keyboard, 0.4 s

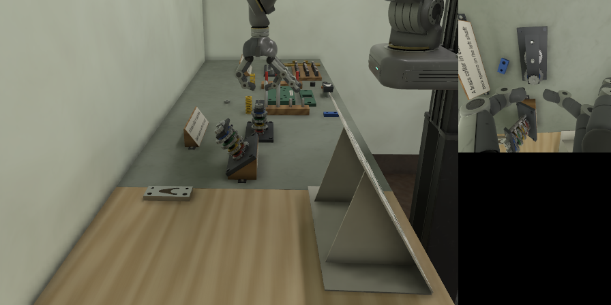R 95 377 1460, 0 100 0, 98 0 -18, 29, tips 0 -27 158, 30 125 157, 0 25 160, -30 124 158. Base. Camera 552, -1 38 92, 100 3 0

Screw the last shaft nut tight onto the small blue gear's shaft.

> d1 w1 B -53 2 -5.7
